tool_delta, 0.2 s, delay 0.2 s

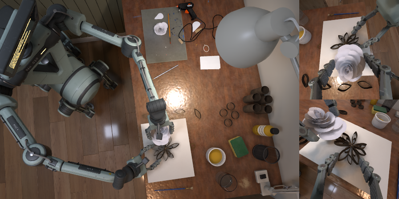R 35 981 -155, 60 74 29, 43 0 -90, 67. L 63 925 -52, 12 87 -48, -96 -1 -27, 91. Camera 1774, 1 99 12, 100 -1 0

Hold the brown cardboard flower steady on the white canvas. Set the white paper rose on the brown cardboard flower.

R499500501500500500496 L565494553508502488496
